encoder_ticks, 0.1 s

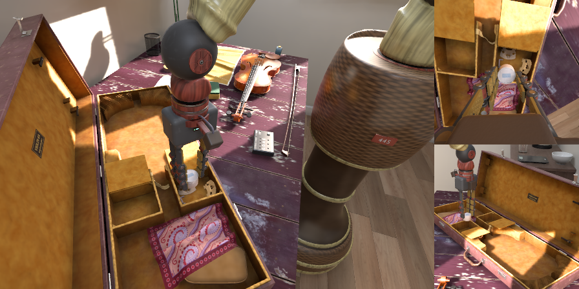R joints 44 47 20 74 0 39 84, 523 -476 117, 1 -1 -100, -79 62 -1, 37. Torso joints 332. Camera 836 -340 525, -71 -18 -68, -30 95 6
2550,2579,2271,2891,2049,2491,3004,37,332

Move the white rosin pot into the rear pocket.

2559,2670,2219,2773,2045,2578,2888,29,332
